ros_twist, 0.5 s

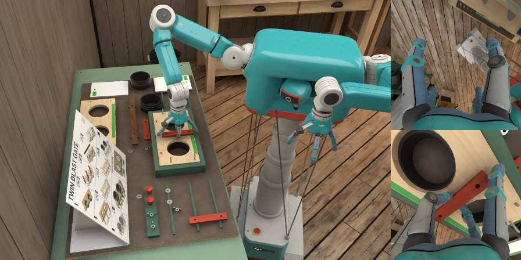R 220 -469 78, 0 -1 -100, -94 -35 1, 21, tips 0 -17 123, 82 0 120, 0 18 123, -79 0 120. L 418 27 295, 0 0 -100, 0 -100 0, 126, tips 0 73 123, 73 0 123, 0 -73 123, -73 0 123. Base. Camera 1358 -201 1135, -74 -13 -67, -19 98 2

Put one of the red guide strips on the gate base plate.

right_twist: {linear: {x: 0.000, y: -0.001, z: -0.005}, angular: {x: 0.00, y: 0.00, z: 0.00}}
right_gripper: {position: 0.007}
right_thumb: {thumb_x: 0.000, thumb_y: 0.000, thumb_z: 0.000}
right_index: {index_x: 0.000, index_y: 0.000, index_z: 0.000}
right_middle: {middle_x: 0.000, middle_y: 0.000, middle_z: 0.000}
right_ring: {ring_x: 0.000, ring_y: 0.000, ring_z: 0.000}
left_twist: {linear: {x: 0.000, y: 0.000, z: 0.000}, angular: {x: 0.00, y: 0.00, z: 0.00}}
left_gripper: {position: 0.126}
left_thumb: {thumb_x: 0.000, thumb_y: 0.000, thumb_z: 0.000}
left_index: {index_x: 0.000, index_y: 0.000, index_z: 0.000}
left_middle: {middle_x: 0.000, middle_y: 0.000, middle_z: 0.000}
left_ring: {ring_x: 0.000, ring_y: 0.000, ring_z: 0.000}
cmd_vel: {linear: {x: 0.000, y: 0.000}, angular: {z: 0.000}}
